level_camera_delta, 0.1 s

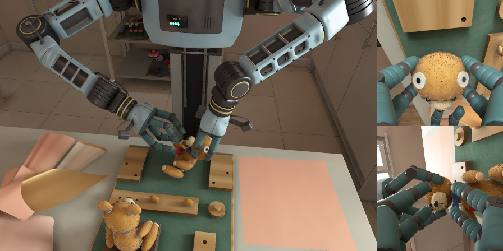R -36 526 544, 84 44 -32, -42 90 13, 25, tips 18 -20 131, 19 21 131, -19 19 131, -19 -19 131. L 41 553 546, -26 97 3, -21 -3 -98, 47, tips 20 31 130, 19 -32 130, -19 -33 131, -19 32 131. Base. Camera 676, 0 66 75, 100 0 0

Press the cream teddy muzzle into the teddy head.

R465497489521523512497i500498500m500498500r500501500 L499488502499504499485t499475492i501537485m501537486r501463485
